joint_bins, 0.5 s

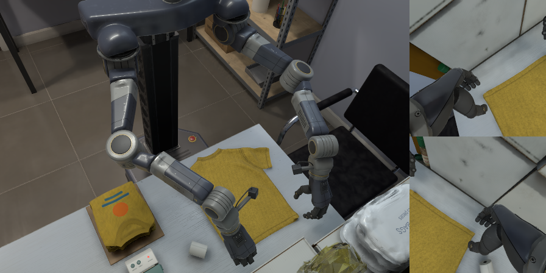R joints 18 79 -78 43 73 -60 22, 696 -123 93, -18 16 -97, 98 10 -17, 52, tips 15 13 124, 21 80 125, 4 80 125, -13 81 121, -28 83 109. L joints 19 78 -77 43 72 -61 21, 698 132 92, -18 -16 -97, -98 10 17, 52, tips 15 -14 125, 21 -80 125, 4 -80 125, -12 -81 122, -28 -83 109. Torso joints 504. Base. Camera 875 -441 1070, -48 36 -80, 52 85 7

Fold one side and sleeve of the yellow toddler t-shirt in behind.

143 125 126 179 120 126 133 138 128 128 128 128 128 128 128 128 128 128 128 128 128 128 128 137 128 126 140 138 134 94 131 128 127 128 128 129 128 128 129 128 128 129 128 128 129 128 128 128 128 128
